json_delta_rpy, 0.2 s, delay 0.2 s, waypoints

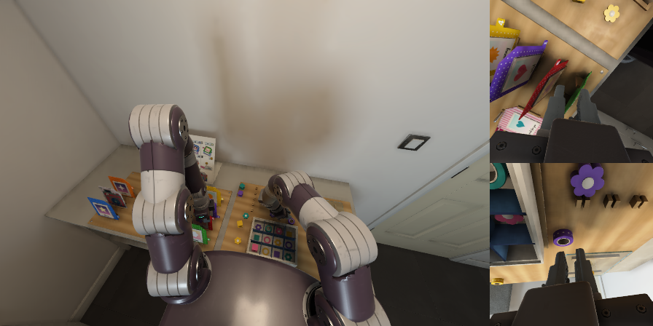R 428 -118 903, 15 -55 -82, 97 26 0, 14. L 284 246 1019, 1 0 -100, -93 -36 -1, 20. Base. Camera 19 19 1711, 65 14 -74, 21 -98 0

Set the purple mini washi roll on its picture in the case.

{"right": {"position": {"x": 7.4, "y": -29.3, "z": -35.2}, "rotation": {"roll": 0.0, "pitch": -0.1, "yaw": 0.1}}, "left": {"position": {"x": 0.2, "y": -0.4, "z": -0.1}, "rotation": {"roll": 0.1, "pitch": -0.1, "yaw": -0.1}}, "base": {"forward": 0.1, "left": 0.6, "turn_left": 0.0}}
